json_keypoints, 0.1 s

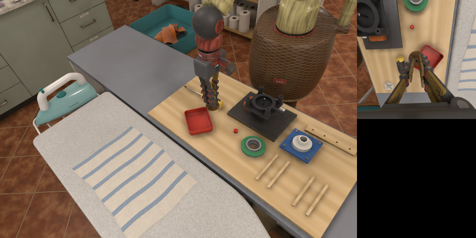R 607 -187 132, -1 2 -100, 93 -36 -2, 13. Camera 1192 33 747, -56 -35 -75, -41 90 -12
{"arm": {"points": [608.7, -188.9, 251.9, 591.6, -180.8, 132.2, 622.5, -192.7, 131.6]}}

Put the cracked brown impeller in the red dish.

{"arm": {"points": [631.3, -235.2, 223.8, 617.2, -229.3, 103.9, 644.2, -239.6, 103.7]}}
